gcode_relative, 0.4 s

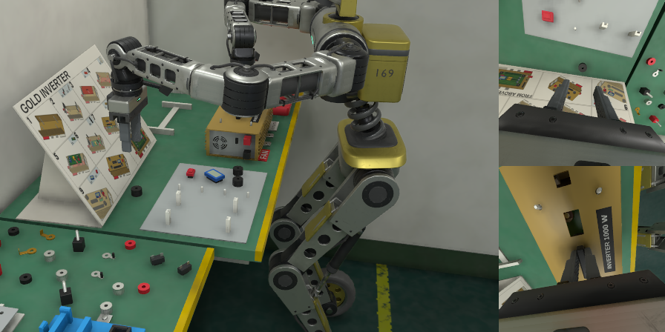R 296 -39 90, 0 1 -100, -99 13 0, 13. L 531 299 138, 1 0 -100, 16 99 0, 46. Base. Camera 226 1440 710, 2 -88 -48, -100 -4 3

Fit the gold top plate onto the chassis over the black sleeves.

T1 G91 G1 X0.1 Y0.3 Z-1.3 A-0.3 B-0.1 C0.0 S24.6
T2 G91 G1 X-0.7 Y0.7 Z-29.5 A0.0 B0.0 C6.4 S46.2
